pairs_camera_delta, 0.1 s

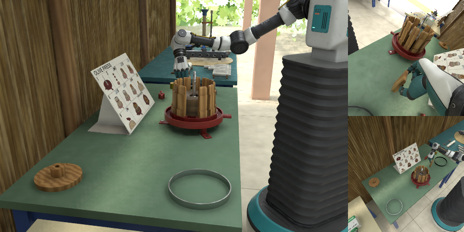R 70 -174 1679, 20 92 34, -6 36 -93, 23, tips 14 21 124, 15 76 125, 6 44 67, -9 41 59, -22 40 53. Base. Camera 560, 0 -93 -36

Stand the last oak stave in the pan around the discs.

position x=+0 y=+0 z=+0 grip=+3 thumb thumb_x=+1 thumb_y=-5 thumb_z=+0 index index_x=+0 index_y=+1 index_z=+0 middle middle_x=+0 middle_y=+0 middle_z=+4 ring ring_x=+0 ring_y=-1 ring_z=+3 little little_x=+0 little_y=+0 little_z=+2 | base forward=+0 left=+0 turn_left=+0.0
